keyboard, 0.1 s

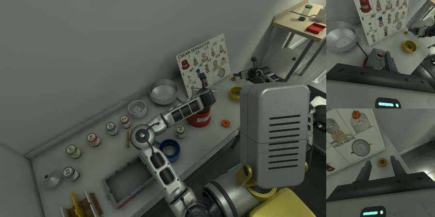R 483 796 928, -29 63 72, 93 0 37, 55. L 168 631 614, 13 60 79, 99 0 -16, 25. Base. Camera 873, -4 78 63, 100 6 0

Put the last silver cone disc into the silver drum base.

L> f7 x25
